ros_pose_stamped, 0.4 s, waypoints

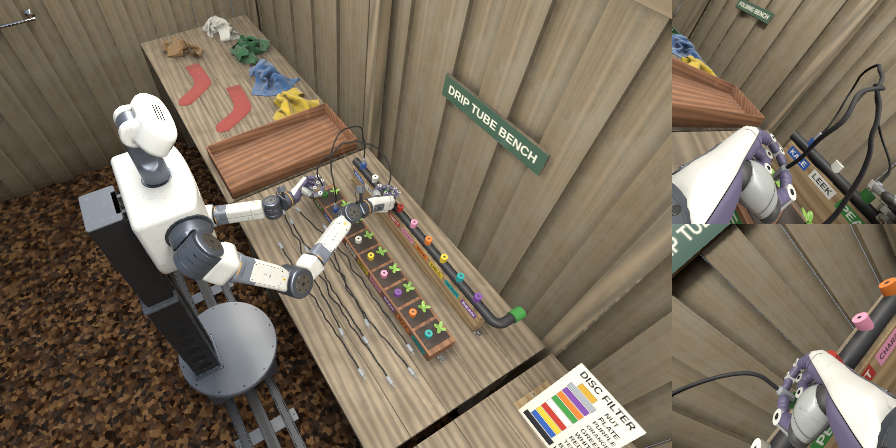R 780 -49 995, 67 71 -19, 71 -70 -8, 0, tips 18 36 105, 19 57 108, 7 45 63, -10 43 55, -22 42 50. L 587 101 945, 87 -46 -17, -48 -87 -12, 0, tips 19 -36 106, 20 -57 109, 7 -46 62, -10 -44 56, -22 -42 50. Base. Camera 95 -919 2204, 28 53 -80, 88 -48 -1
right_pose: {position: {x: 0.7799, y: -0.0494, z: 0.9950}, orientation: {x: -0.719, y: -0.275, z: -0.575, w: 0.276}}
right_gripper: {position: 0.0000}
right_thumb: {thumb_x: 0.0177, thumb_y: 0.0362, thumb_z: 0.1049}
right_index: {index_x: 0.0190, index_y: 0.0566, index_z: 0.1077}
right_middle: {middle_x: 0.0065, middle_y: 0.0450, middle_z: 0.0628}
right_ring: {ring_x: -0.0102, ring_y: 0.0435, ring_z: 0.0554}
right_little: {little_x: -0.0219, little_y: 0.0417, little_z: 0.0503}
left_pose: {position: {x: 0.5865, y: 0.1005, z: 0.9447}, orientation: {x: 0.729, y: -0.229, z: 0.634, w: 0.116}}
left_gripper: {position: 0.0005}
left_thumb: {thumb_x: 0.0189, thumb_y: -0.0359, thumb_z: 0.1062}
left_index: {index_x: 0.0197, index_y: -0.0571, index_z: 0.1092}
left_middle: {middle_x: 0.0067, middle_y: -0.0457, middle_z: 0.0617}
left_ring: {ring_x: -0.0099, ring_y: -0.0438, ring_z: 0.0557}
left_little: {little_x: -0.0218, little_y: -0.0422, little_z: 0.0505}
base: {forward: 0.0000, left: 0.0000, turn_left: 0.000}

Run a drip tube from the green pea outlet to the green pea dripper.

right_pose: {position: {x: 0.7801, y: -0.0488, z: 0.9841}, orientation: {x: -0.722, y: -0.273, z: -0.572, w: 0.277}}
right_gripper: {position: 0.0001}
right_thumb: {thumb_x: 0.0213, thumb_y: 0.0607, thumb_z: 0.0891}
right_index: {index_x: 0.0250, index_y: 0.0315, index_z: 0.0850}
right_middle: {middle_x: 0.0065, middle_y: 0.0449, middle_z: 0.0629}
right_ring: {ring_x: -0.0104, ring_y: 0.0436, ring_z: 0.0552}
right_little: {little_x: -0.0214, little_y: 0.0416, little_z: 0.0505}
left_pose: {position: {x: 0.5929, y: 0.1049, z: 0.9339}, orientation: {x: 0.775, y: -0.199, z: 0.579, w: 0.154}}
left_gripper: {position: 0.0000}
left_thumb: {thumb_x: 0.0209, thumb_y: -0.0519, thumb_z: 0.0972}
left_index: {index_x: 0.0217, index_y: -0.0402, index_z: 0.0992}
left_middle: {middle_x: 0.0067, middle_y: -0.0447, middle_z: 0.0627}
left_ring: {ring_x: -0.0100, ring_y: -0.0438, ring_z: 0.0555}
left_little: {little_x: -0.0213, little_y: -0.0422, little_z: 0.0506}
base: {forward: -0.0001, left: 0.0000, turn_left: 0.000}
